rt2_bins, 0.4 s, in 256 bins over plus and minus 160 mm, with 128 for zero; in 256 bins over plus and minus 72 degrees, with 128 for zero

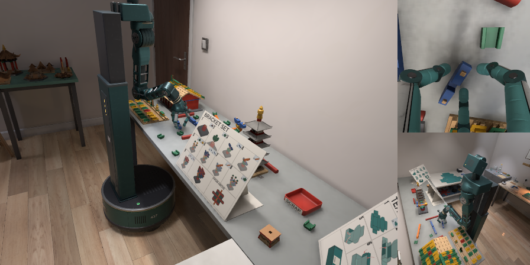R 206 -213 34, 0 0 -100, -95 31 0, 50, tips 0 -34 153, 29 17 152, -29 17 152. Base. Camera -503 -1500 729, 50 74 -45, 84 -53 5

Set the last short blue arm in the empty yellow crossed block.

0 128 128 123 128 128 128 171 128 130 128 126 127 128 129 127 128 128 128 128
